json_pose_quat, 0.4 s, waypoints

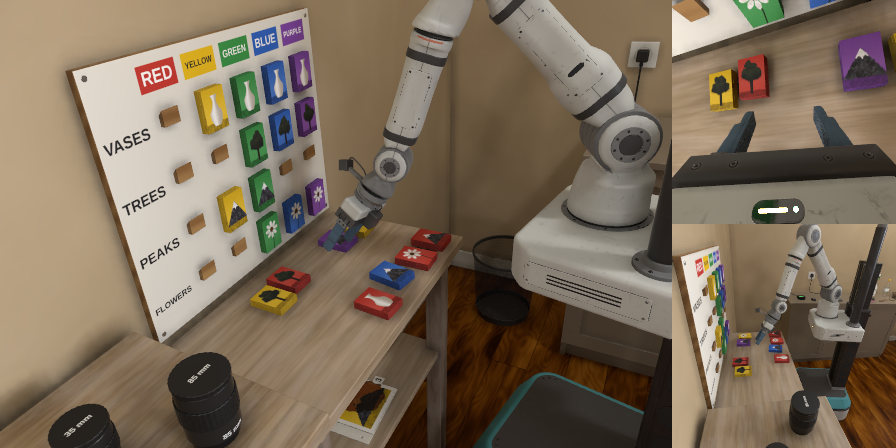R 507 306 852, 49 29 -82, 16 -96 -24, 72. Camera -200 1028 1436, 62 -63 -47, -74 -66 -9
{"arm": {"position": [0.507, 0.306, 0.852], "rotation": [0.138, -0.954, -0.044, -0.262], "gripper": 0.072}}

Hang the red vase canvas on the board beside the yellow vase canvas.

{"arm": {"position": [0.407, 0.344, 0.837], "rotation": [0.056, -0.996, -0.049, -0.058]}}
